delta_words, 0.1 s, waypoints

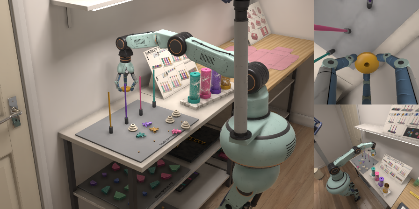R -174 917 2075, -1 100 -6, -93 1 38, 51, tips 0 -33 146, 29 17 146, -28 17 146. Base. Camera 1057, 0 44 90, 100 0 0

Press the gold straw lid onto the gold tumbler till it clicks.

R right 65 up 23 away 62 tipnear 1 ccw 11 tipright 1 close 15t500524491i469482485m530483484 B500500500
